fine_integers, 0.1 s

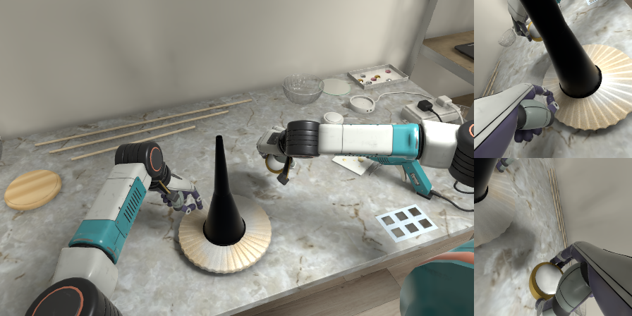R 710 -69 103, 27 -42 -87, 85 53 0, 64, tips 15 7 122, 24 87 123, 6 85 123, -8 28 65, -17 31 56. L 643 222 65, -15 21 -97, -53 81 26, 0, tips 33 -78 94, 29 -111 116, 5 -29 74, -8 -26 69, -19 -29 64. Camera 90 255 740, 70 -24 -67, -33 -94 -1
71042,-6904,10291,12901,23310,-3412,6378,1525,738,12227,2359,8739,12313,596,8493,12274,-767,2772,6455,-1682,3131,5634,64286,22183,6461,8672,-29081,-3764,0,3261,-7799,9425,2931,-11066,11559,527,-2878,7392,-783,-2630,6938,-1868,-2887,6406

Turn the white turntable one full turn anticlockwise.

70985,-6920,10351,12912,23302,-3424,4884,1612,2964,11918,2260,7766,12389,605,7291,12079,-775,2772,6360,-1646,3142,5685,65709,20652,5896,7972,-29428,-3921,52,3260,-7793,9421,2941,-11017,11579,530,-2875,7377,-798,-2610,6927,-1818,-2919,6456
